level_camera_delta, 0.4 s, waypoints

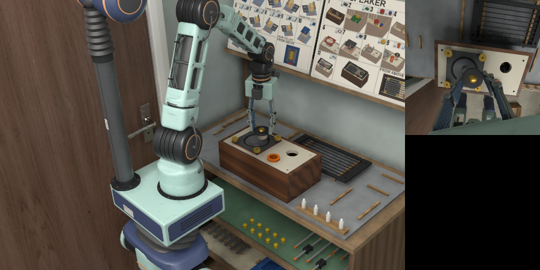R 141 894 1550, -1 100 1, 90 1 -44, 55. Base. Camera 1090, -4 51 86, 100 7 0

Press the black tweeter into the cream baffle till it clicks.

R590504439500541500490 B500500500
